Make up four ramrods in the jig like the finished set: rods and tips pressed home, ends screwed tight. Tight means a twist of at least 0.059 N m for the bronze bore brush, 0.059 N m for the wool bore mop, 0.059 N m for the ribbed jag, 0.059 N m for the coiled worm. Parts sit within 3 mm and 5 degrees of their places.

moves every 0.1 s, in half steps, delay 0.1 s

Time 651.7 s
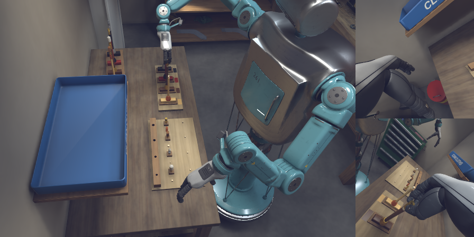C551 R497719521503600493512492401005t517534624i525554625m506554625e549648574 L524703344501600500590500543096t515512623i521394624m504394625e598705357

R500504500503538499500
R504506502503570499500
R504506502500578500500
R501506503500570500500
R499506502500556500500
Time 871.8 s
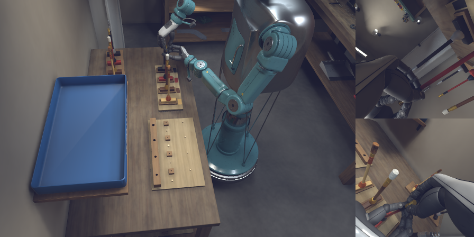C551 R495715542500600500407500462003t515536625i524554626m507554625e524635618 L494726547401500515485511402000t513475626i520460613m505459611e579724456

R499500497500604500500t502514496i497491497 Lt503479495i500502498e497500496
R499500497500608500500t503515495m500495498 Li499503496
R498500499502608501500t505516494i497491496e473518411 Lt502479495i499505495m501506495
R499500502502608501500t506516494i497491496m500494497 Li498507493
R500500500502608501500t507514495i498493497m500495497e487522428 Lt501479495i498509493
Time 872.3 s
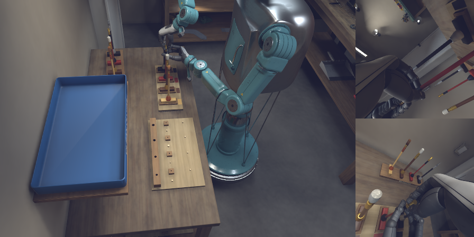C551 R495715542500600499413501549000t510539624i524551626m506554625e516638597 L494726547401500515485511402001t513475626i520460613m505458611e578724456

R500500500500602500500t507511497i498494498m500495498e493508434 Li499510493
R500500500500564500500m500495498
Ri498496498e501494485
R499500502500504500500 Lt503479495i500501500
Rm499493497 Li500502500
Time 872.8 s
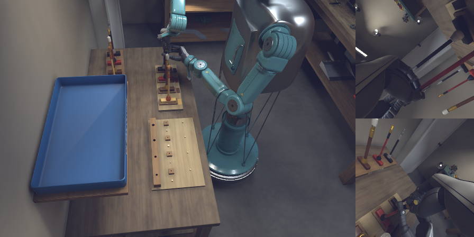C551 R495715542500600500464500593000t508540623i524550625m506555625e514640584 L494726547401500516485511402000t513475626i520461612m505459610e578724456

Rt509513496i499495498 Li500503500
Rt509515495i498494498m500492496 Li499506498
Lt502480495i499508495
Rt505508498i499497499m500496498 Lt501480495i498510492
R500498500t500499500i500500499m499500500
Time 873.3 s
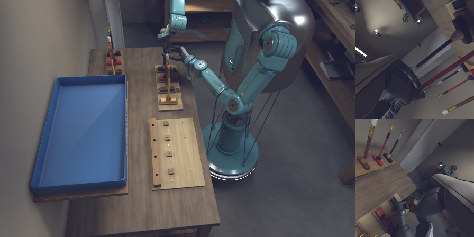C551 R495715542500600500464500593000t508540623i524550625m506555625e514640584 L494726547401500515485511402000t513474626i520460614m505458610e578724456

R497496501i500501499m499501500
Rt501498500i500502500m500502500
Rt501498500i500503500m500503500 Lt503480495i500501498
R500498500t501498500i500503500m500503500 Li500502497
R500496500t505492500i500512500m500508500
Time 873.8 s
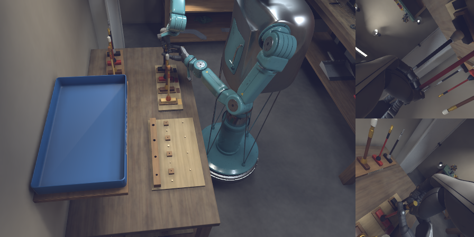C551 R495715542500600500464500593004t506536624i524552625m506557625e514640584 L494726547401500515485511402000t513474626i520461614m505459610e578724456

R500494500t508486500i500516501m500512500 Li500505495
R500484500t508487500m501509500 Lt501481495i500507493
R503468499t504494500 Li500509492
R502458501t501500500
R500458500t500502501e508466502
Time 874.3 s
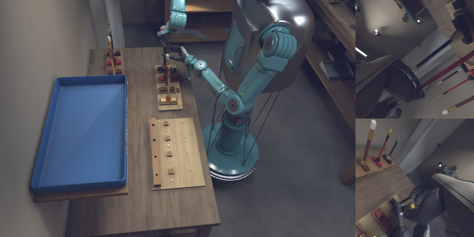C551 R495711542500600500464500593031t515523624i524568625m506569625e515638584 L494726547401500515485511402000t513473625i520460612m505459609e578724456

R500472500e507472499
R501488498e504484500
hold
R500500500
hold
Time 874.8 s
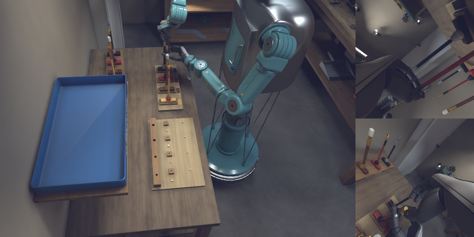C551 R495705542500600500464500593029t515525625i524568625m507569625e516632585 L494726547401500515485511402000t513473625i520460612m505459609e578724455

Lt501516499i499503500m500502501
Lt506526500i499505500m500503501
Lt510527499i499506499
Lt508518498i500502499
Lt498512498i501498500m500499500
Lt493507499
